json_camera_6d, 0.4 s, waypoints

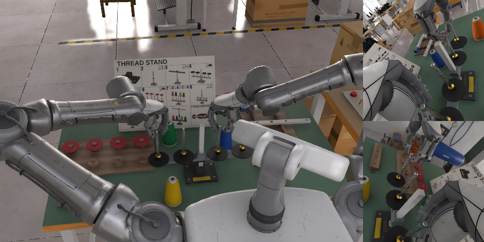R 133 23 1231, 2 77 64, -90 -26 34, 17, tips 16 34 134, 26 67 135, 7 67 135, -11 44 72. L -81 38 1210, 0 78 63, -69 45 -56, 17, tips 16 -34 134, 26 -68 135, 7 -68 135, -11 -44 71. Base. Camera 1028, -1 -77 -64
{"right": {"position": [0.133, 0.023, 1.231], "rotation": [-0.431, 0.581, -0.690, -0.902, -0.263, 0.342], "gripper": 0.017, "thumb": [0.016, 0.034, 0.134], "index": [0.026, 0.067, 0.135], "middle": [0.007, 0.067, 0.135], "ring": [-0.011, 0.044, 0.072]}, "left": {"position": [-0.081, 0.038, 1.210], "rotation": [0.721, 0.439, -0.537, -0.693, 0.451, -0.562], "gripper": 0.017, "thumb": [0.016, -0.034, 0.134], "index": [0.026, -0.068, 0.135], "middle": [0.007, -0.068, 0.135], "ring": [-0.011, -0.044, 0.071]}, "base": [0.000, 0.000, 0.000]}

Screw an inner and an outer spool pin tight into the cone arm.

{"right": {"position": [0.133, 0.020, 1.234], "rotation": [0.194, 0.625, -0.756, -0.981, 0.135, -0.139], "gripper": 0.017, "thumb": [0.015, 0.033, 0.134], "index": [0.026, 0.067, 0.135], "middle": [0.007, 0.067, 0.135], "ring": [-0.011, 0.044, 0.071]}, "left": {"position": [-0.079, 0.039, 1.211], "rotation": [0.993, 0.069, -0.093, -0.115, 0.635, -0.764], "gripper": 0.017, "thumb": [0.015, -0.034, 0.134], "index": [0.026, -0.067, 0.135], "middle": [0.007, -0.067, 0.135], "ring": [-0.011, -0.044, 0.071]}, "base": [0.000, 0.000, 0.000]}
